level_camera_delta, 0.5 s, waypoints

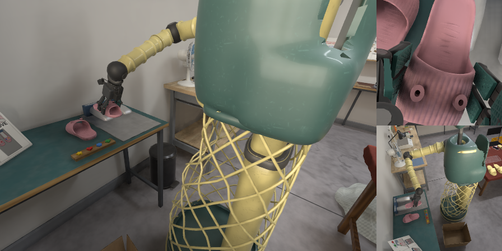R -398 374 883, -38 89 25, 55 0 83, 77. Base. Camera 1289, 3 46 89, 100 -7 0

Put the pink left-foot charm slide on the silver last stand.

R631518575500502499497 B500500500
